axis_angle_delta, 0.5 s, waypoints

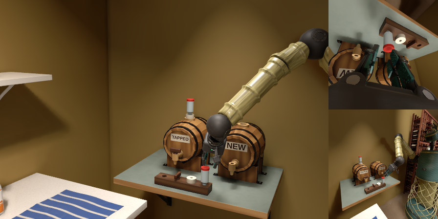R 785 -191 156, 28 -57 -77, 96 23 18, 32. Camera 407 1015 613, 43 -88 -20, -90 -44 1

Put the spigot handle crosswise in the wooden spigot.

position: 8.9 -2.5 0.9; rotation: 0.96 0.25 -0.13 32.6; gripper: 3.3
